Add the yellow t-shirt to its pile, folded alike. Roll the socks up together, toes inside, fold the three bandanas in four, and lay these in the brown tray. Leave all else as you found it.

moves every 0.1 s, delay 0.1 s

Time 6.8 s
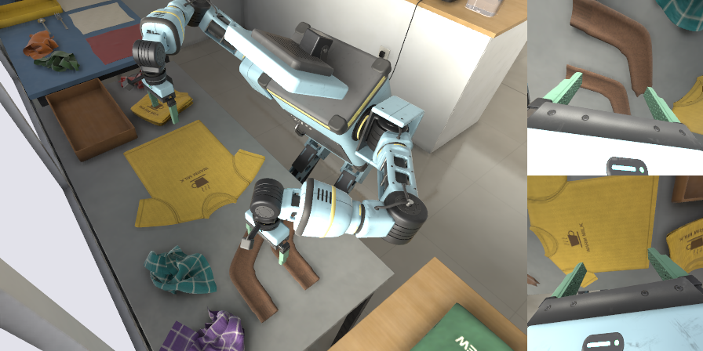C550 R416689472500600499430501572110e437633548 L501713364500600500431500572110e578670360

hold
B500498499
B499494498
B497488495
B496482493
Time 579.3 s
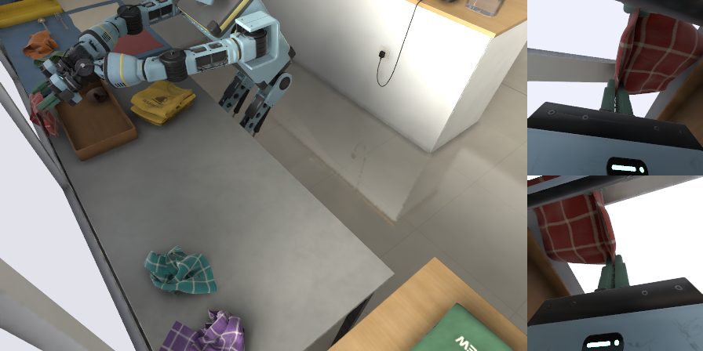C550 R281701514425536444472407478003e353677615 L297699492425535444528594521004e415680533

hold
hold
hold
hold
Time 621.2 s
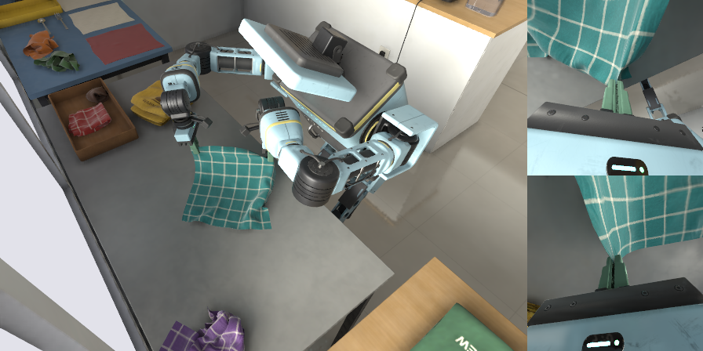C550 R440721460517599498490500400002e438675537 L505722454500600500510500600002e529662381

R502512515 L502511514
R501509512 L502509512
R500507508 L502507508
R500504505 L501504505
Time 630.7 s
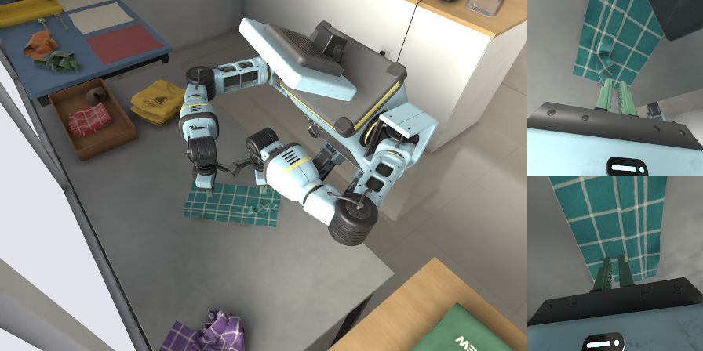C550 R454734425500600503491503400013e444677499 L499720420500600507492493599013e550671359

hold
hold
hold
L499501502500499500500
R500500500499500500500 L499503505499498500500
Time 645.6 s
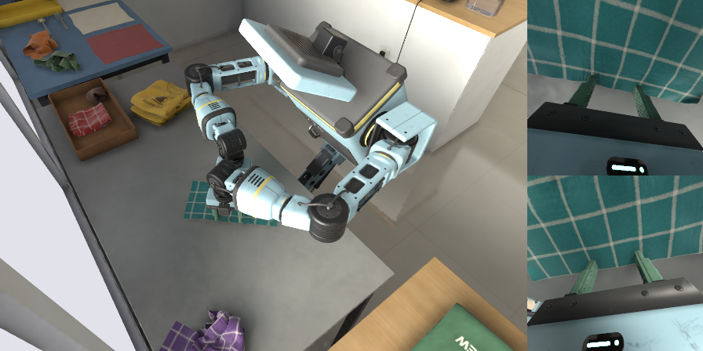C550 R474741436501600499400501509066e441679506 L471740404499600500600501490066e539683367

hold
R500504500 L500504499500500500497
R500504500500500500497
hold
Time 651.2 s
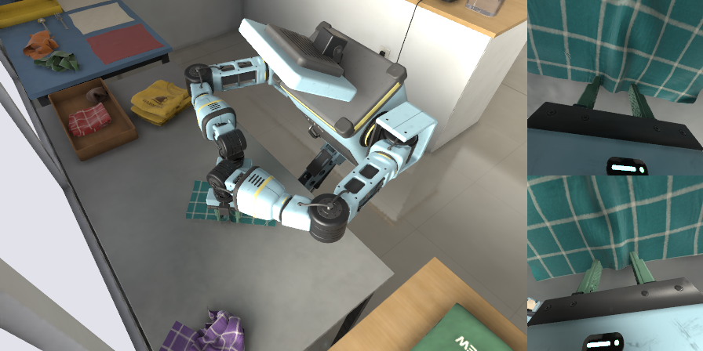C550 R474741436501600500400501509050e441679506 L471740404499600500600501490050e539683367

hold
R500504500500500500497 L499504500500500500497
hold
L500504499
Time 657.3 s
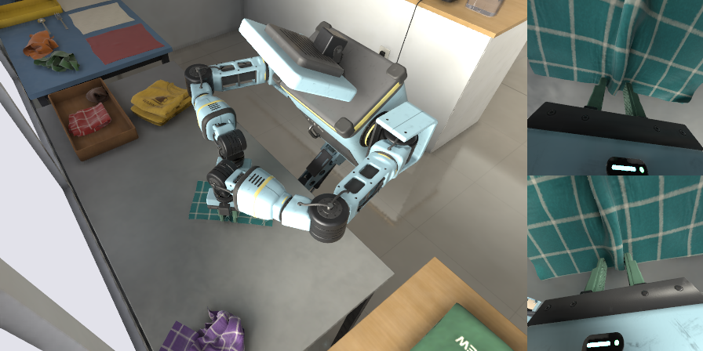C550 R474741436501600500400501509032e441680506 L471740404499600500600501490031e539683367

R500504501500500500496 L500504500500500500494
hold
R500504501501500500493 L500504499500500500493
hold
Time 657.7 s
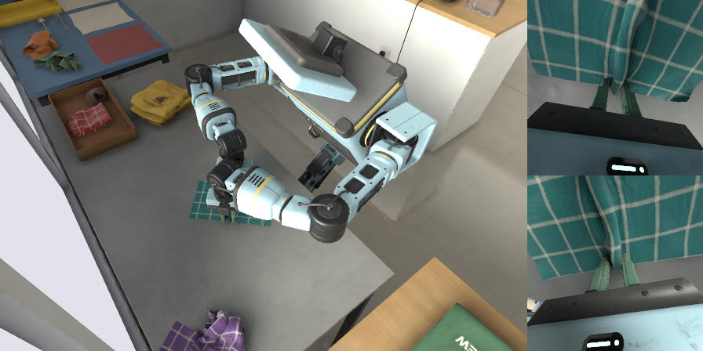C550 R474741436501600499400501509022e441680506 L471740404499600500600501490022e539683367

R499504500501500500497 L500504499500500500497
hold
R499504501500500500495 L500504500500500499495
hold
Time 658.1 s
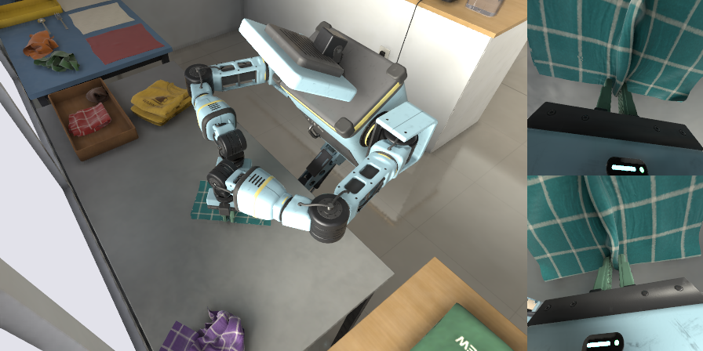C550 R474741436501600500400501509013e441680506 L471740404499600500599501490013e539683367

R500504501501500500497 L499504500500500500497
hold
hold
hold
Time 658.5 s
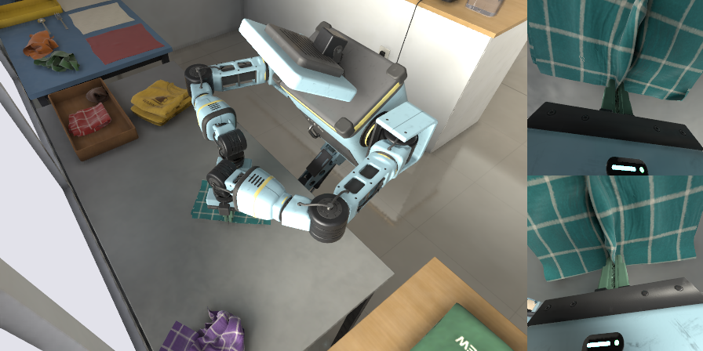C550 R474741436501600499400501509003e441680506 L471740404499600500600501490003e539683367

R500504501500500500497
L500504499500500500504
hold
R500504501501500499504
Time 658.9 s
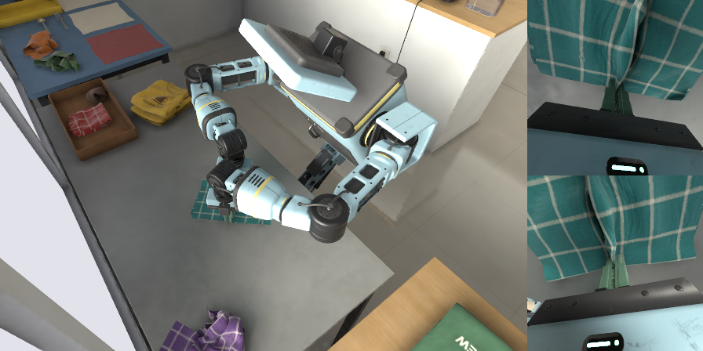C550 R474741436501600499400501509003e441680506 L471740404499600500599501490003e539683367

hold
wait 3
R500501501 L499502499
R500498501501500500500 L499498500
R500491500501500501500 L500492500
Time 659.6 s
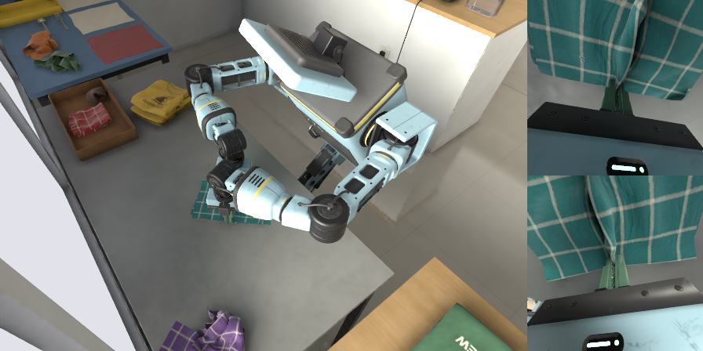C550 R474741436502600499400502509003e441680506 L471740404499600500599501490003e539683367

R500484500 L500484500
R500478500 L500477500
R500474500501500501500 L500473500500500499500
R499471499501500502500 L500470500500499500500
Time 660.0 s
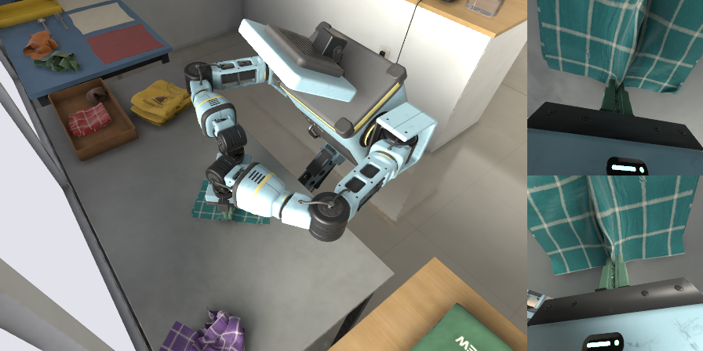C550 R474735436501600500400501509003e441677506 L471734404499600500600501490003e539680367

R498470498501499502500 L500470499500498501500
R497469498500498502500e503480498 L499468498500497502500e501482500
R496469497500498503500 L498468497500497502500e502480500
R495469497500497503500 L498469496500498503500
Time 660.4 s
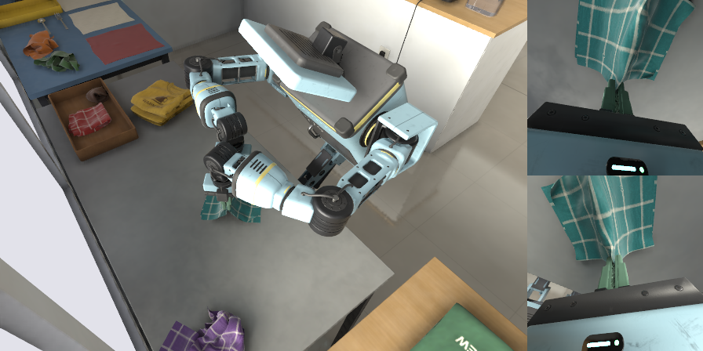C550 R473722435498600501400498508003e442669505 L470721404498600500600502493003e539674367

R494471496501497503500 L498471496500498503500
R493473495501497503500 L496473496500496503500
R492476494500495503500 L495476495500495503500
R488478493500493504500 L493478494500493504500
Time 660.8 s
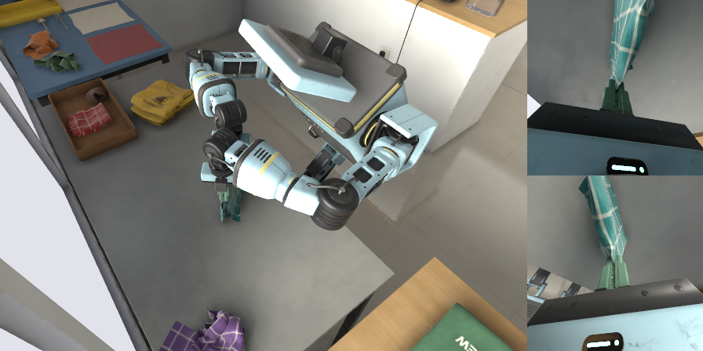C550 R471709433493600501400493503003e444662503 L469708402494600500600506497003e540667367

R484479491499491505500 L491479493499491505500
R480480489499490506500e505486497 L490480491499490506500
R477481488500490506500 L488481489499490506500
R475482486500490506500 L487482487499489506500
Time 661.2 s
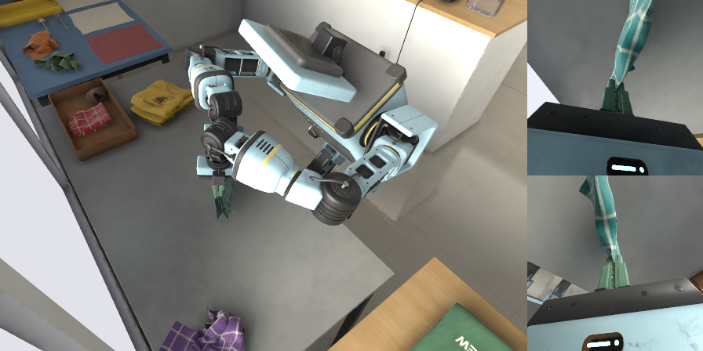C550 R464700430487599499401487491003e446657502 L466698399487599498599513509003e541663368

R473483485499490505500 L486484487499490505500
R472485485499489505500 L485486487499490505500
R473487485499489506500 L485487487499490506500e499491504
R474488484498490506500 L486488487499490506500e499491504
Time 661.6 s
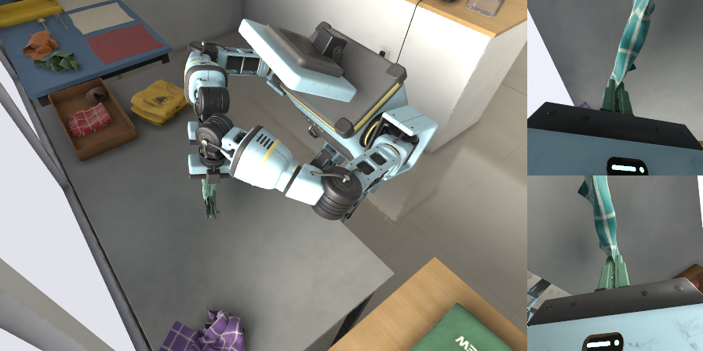C550 R453692423480598495405479476003e448654499 L460691393480598494595521524003e540659369

R475489484498491506500 L486490486498490506500
R476491483498491506500 L485491486497491506500
R476492483497491506500e504495494 L484491486497491506500
R475492482496491506500 L484492486497491507500
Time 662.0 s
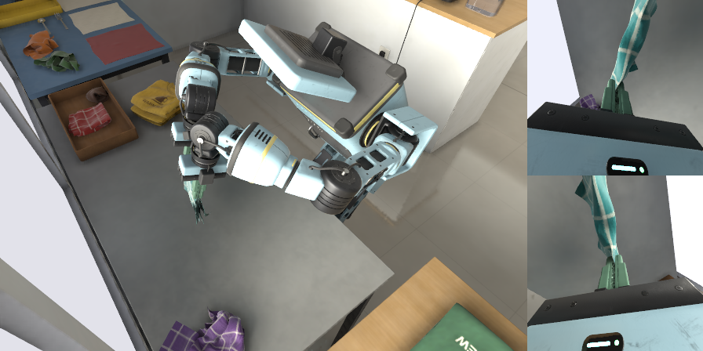C550 R441688416472595489412470463003e450653497 L454686387473595488588530537003e539656371

R475492481496491507500 L484493487496491507500
R476494481497491506500 L484494486496491506500
R476495481497491506500 L483494486497492506500
R479496484497493505500 L485496488497493505500
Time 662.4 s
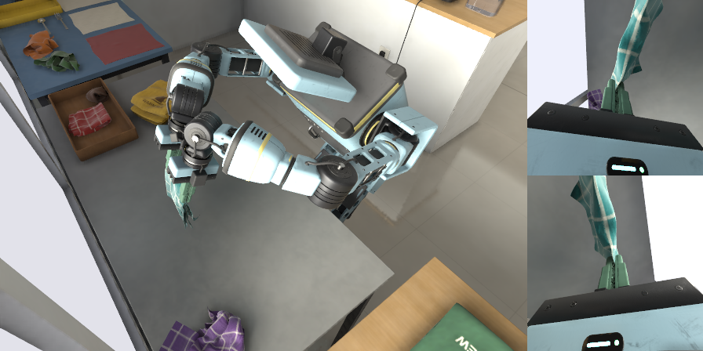C550 R431685408466592480421461454003e452652494 L447683381466592479579540546003e537655374

R484497487498495504500 L489498491498494504500
R489498491498496503500 L493499494498496503500
R494499494499497502500 L495499496499498502500
hold
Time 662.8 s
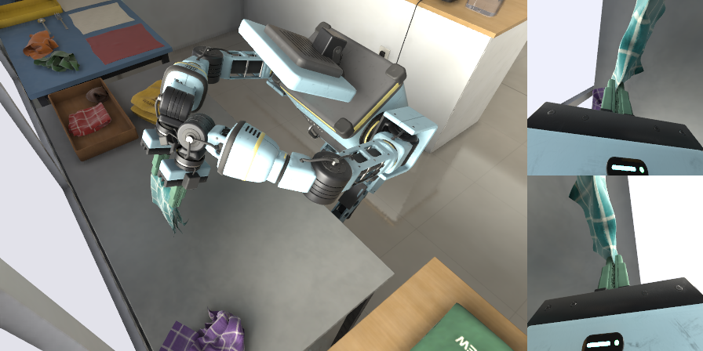C550 R424684402462589474428454448003e453653491 L442682377463589473572546551003e535655377

R499500500
hold
R500500500
hold
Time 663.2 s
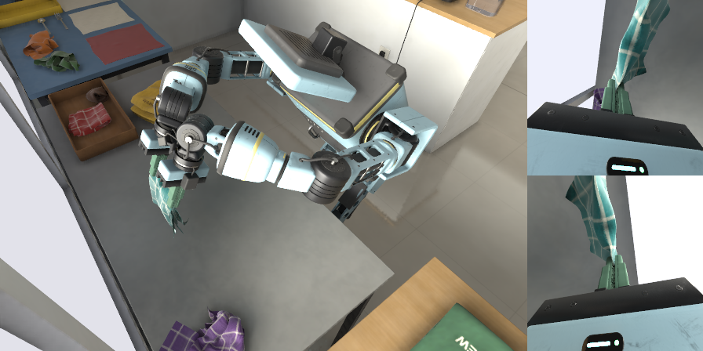C550 R423683402462589473429454448003e453653490 L441682376462588472572547552003e534655377

hold
hold
hold
hold
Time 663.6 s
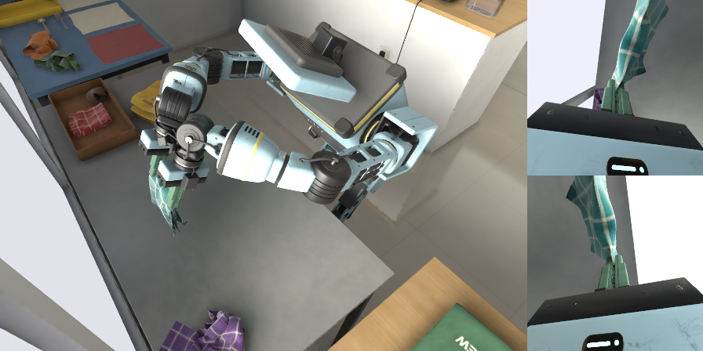C550 R423683402462589473428454448003e453653490 L441682376462588472572547552003e534655377

hold
hold
hold
hold
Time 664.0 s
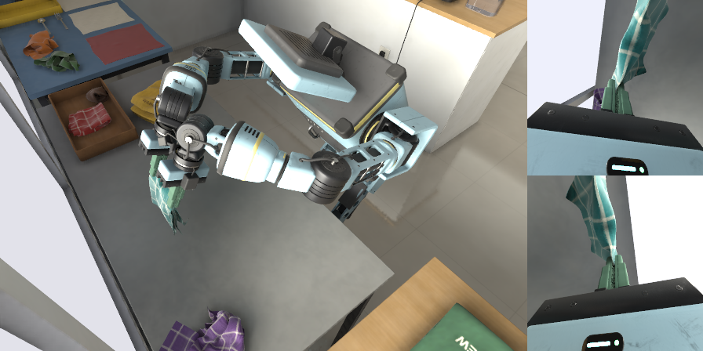C550 R423683402462589473428454448003e453653490 L441682376462588472572547552003e534655377

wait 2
B500497500
B500495500
B500492500
B500490500
B500488501
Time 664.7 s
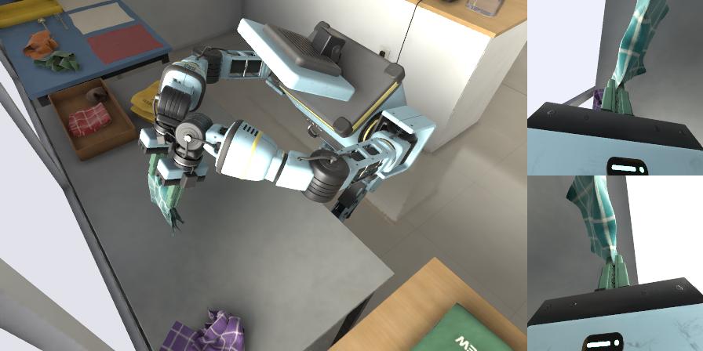C550 R422683403462589473428454448003e452653492 L440682378462588472572547552003e533655378

B500486501
B500483501
B500481500
B500479500
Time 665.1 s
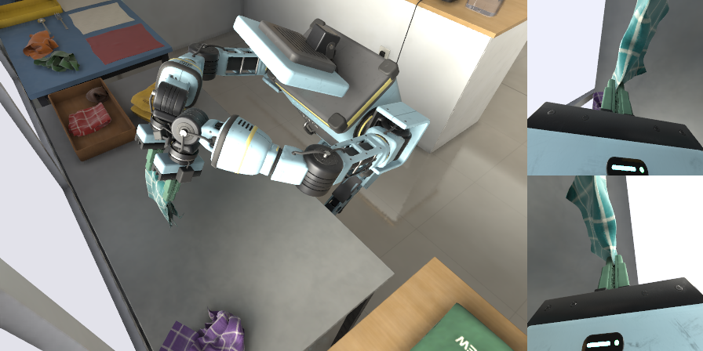C550 R418683408462589473429454448003e448653496 L437682382462588472572547552003e530655383

B500477501
B500475501
L500500500 B500474501
B500472501
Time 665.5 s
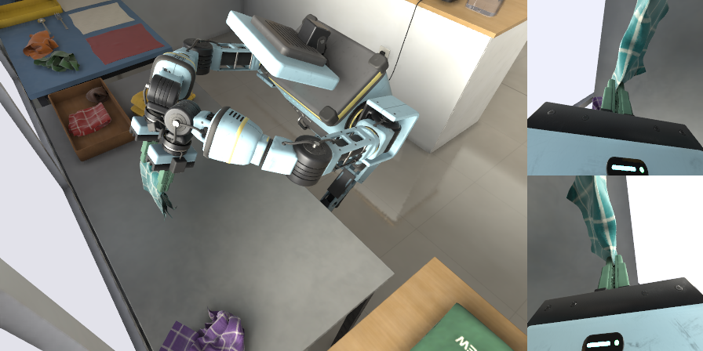C550 R413683415462589473429454447003e442653504 L431682390462588472571547552003e524655391

B500470501
B500468501
B500467501
B500466501
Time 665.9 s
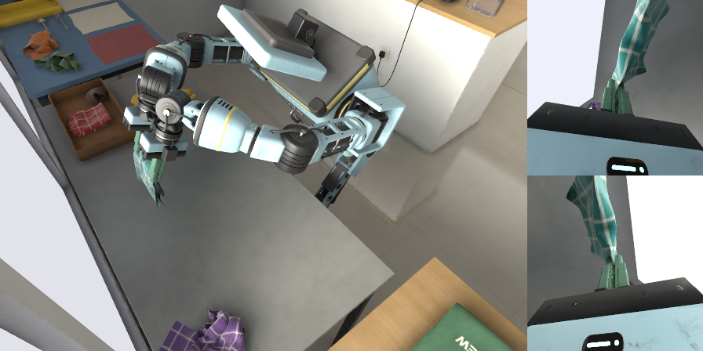C550 R405683425462589473429454447003e435653514 L424682400463588472571547552003e517655401

B500465501
B500464501
B500462501
B500461501
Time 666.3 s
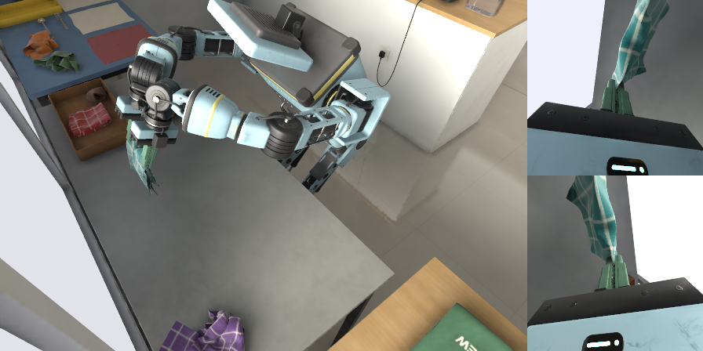C550 R397683437462589473429454447003e426653526 L415682412463588472571547552003e508655414

B500461501
B500461501
B500460501
B500460501
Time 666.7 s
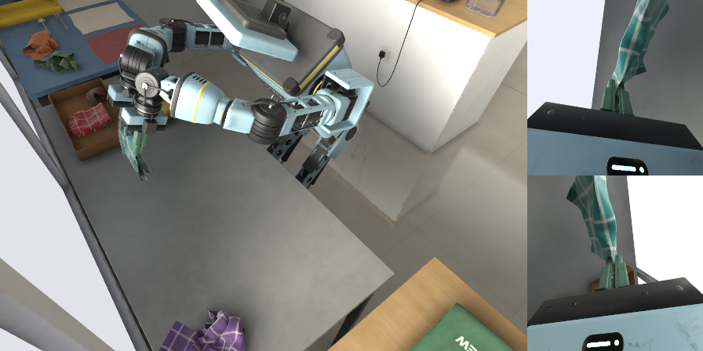C550 R387683451462589473429454447003e416653539 L405682426463588472571547553003e499655427

B500460501
B500460501
B501459501
B501460501
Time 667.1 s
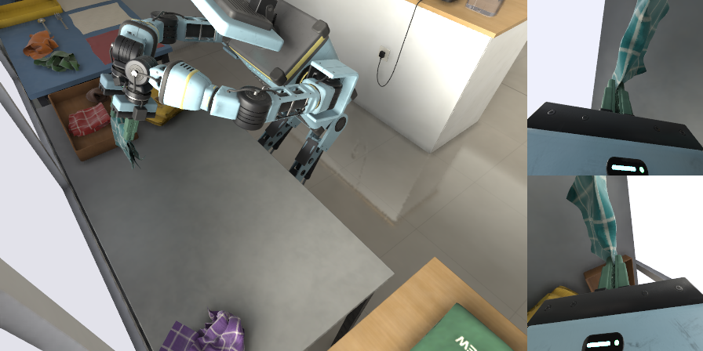C550 R376683464462589473429454447003e405653553 L395682439463588472571547553003e489655441

B500460502
B500461502
B500462501
B500463501
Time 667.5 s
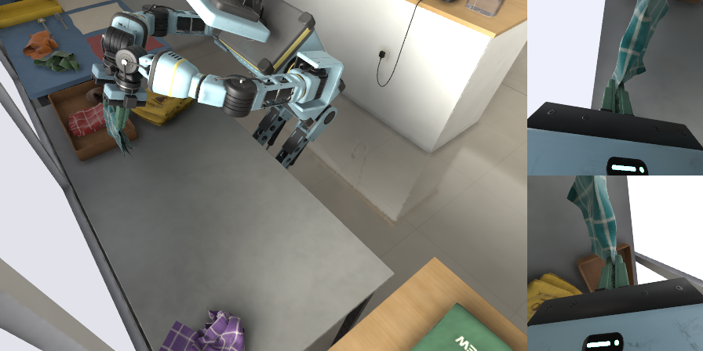C550 R366683477463589473430454446003e395653566 L385682452463588471571547553003e478655455

B500463501
B500464501
B500465501
B500467501
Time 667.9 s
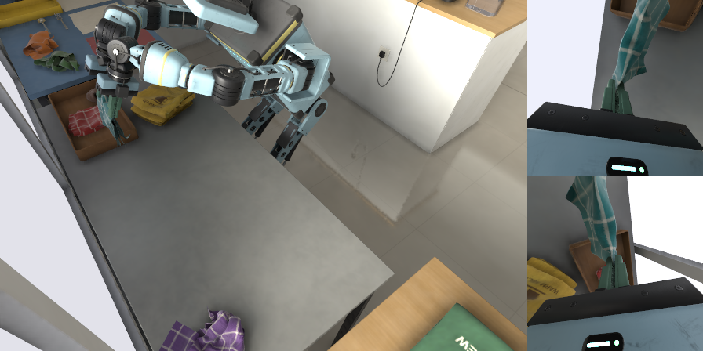C550 R357683490463589472430454446003e385653579 L376682465463588471570547553003e469655467

B500469501
B500470501
B500471501
B500473501
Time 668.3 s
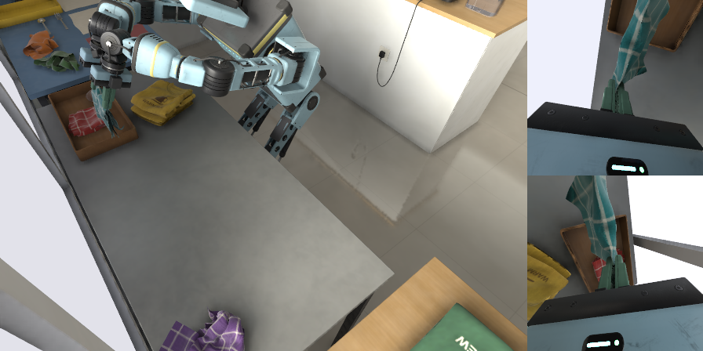C550 R349683500463589472430454446003e377653590 L368682475463588471570547554003e461655478

B500475500
B500477500
B500479501
B500481501
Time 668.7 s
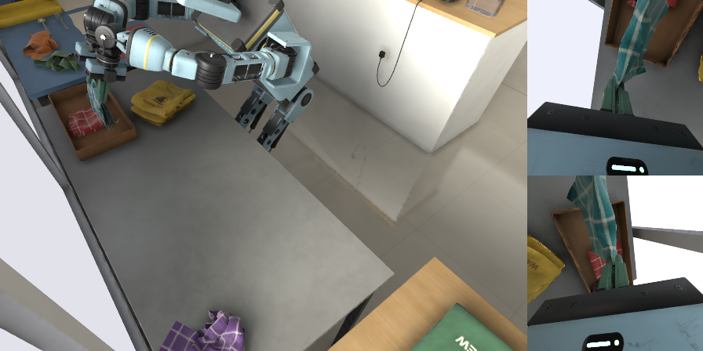C550 R342683509463589472430454446003e370653598 L361682484463588471570547554003e454655487

B500483501
B500485500
B500487500
B500490500
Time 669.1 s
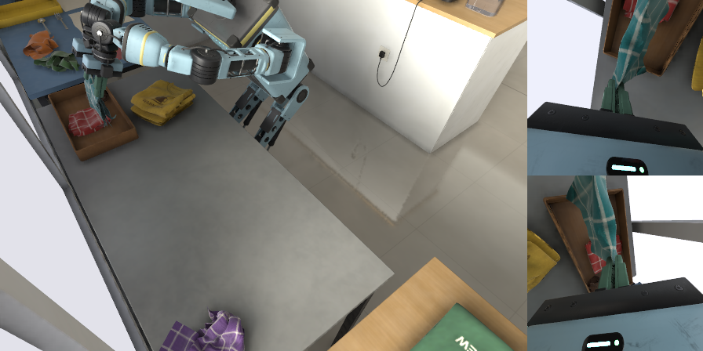C550 R338683515463589472430454446003e365653604 L357682490463588471570547554003e450655493

B500492500
B500494500
hold
hold
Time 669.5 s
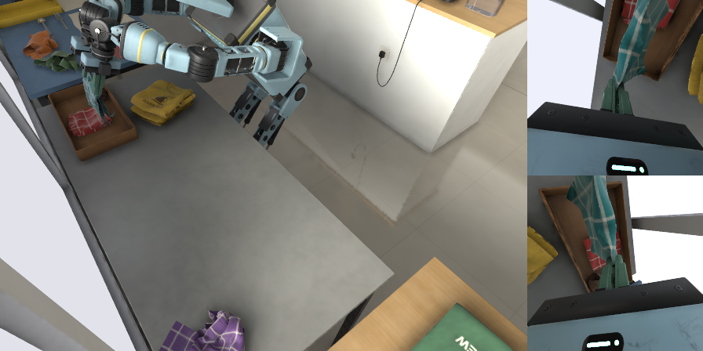C550 R335683518463589472430454446003e363653607 L354682493463588471570547554003e448655496

hold
hold
hold
hold
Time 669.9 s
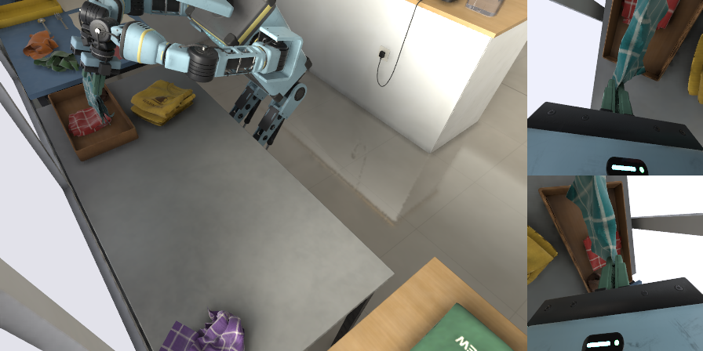C550 R335683517463589472430454446003e363653607 L355682493463588471570547554003e448655496

hold
hold
R498500498499500501500 L498500498499500501500
R495501496498500502500 L495501496498500502500
